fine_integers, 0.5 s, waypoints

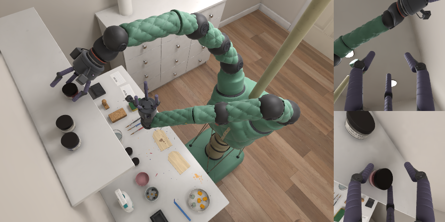R 807 -291 714, 82 -11 -56, 55 -8 83, 78. L 563 -179 628, 0 0 100, 100 0 0, 75. Camera 793 235 1312, -32 -38 -87, -81 58 4
80684,-29054,71375,17246,14986,7976,7780,56334,-17914,62848,-10,21,-15721,7517

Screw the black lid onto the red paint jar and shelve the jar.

74711,-28285,73947,17256,14989,7976,7779,56341,-17917,62847,-10,23,-15721,7519
